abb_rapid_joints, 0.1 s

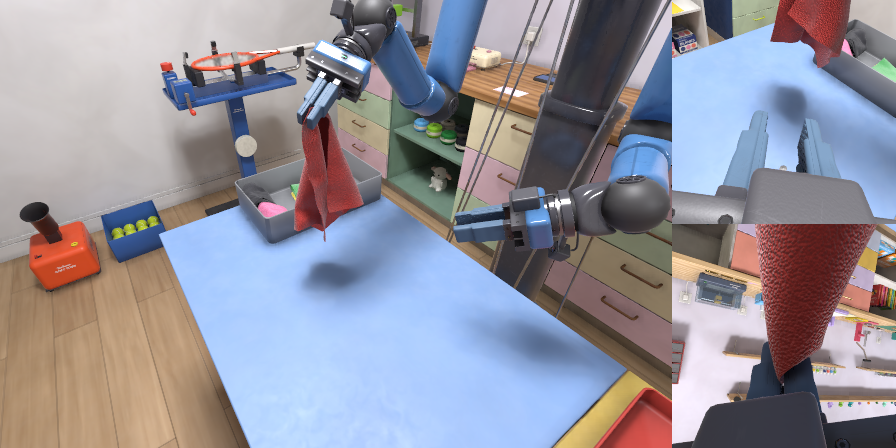R joints -10 7 130 10 -77 150, 581 -87 389, 82 32 -47, -51 80 -33, 7. L joints 17 -21 121 64 -76 -72, 421 119 225, 56 -74 -38, -79 -61 0, 27. Torso joints 777. Base. Camera 850 402 607, -42 -66 -62, -83 56 -3
T_ROB_R: MoveAbsJ [-10.0,7.2,130.3,10.5,-76.6,150.2], vmax, fine, tool0;
T_ROB_R: g_MoveTo 6.8;
T_ROB_L: MoveAbsJ [17.4,-20.7,121.1,63.9,-75.8,-72.2], vmax, fine, tool0;
T_ROB_L: g_MoveTo 27.2;
Set_torso [776.7];
Set_base [0.0,0.0,0.0];

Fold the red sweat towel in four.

T_ROB_R: MoveAbsJ [-8.9,8.1,130.2,13.5,-78.2,145.8], vmax, fine, tool0;
T_ROB_R: g_MoveTo 6.5;
T_ROB_L: MoveAbsJ [16.9,-20.1,120.1,64.6,-75.2,-72.8], vmax, fine, tool0;
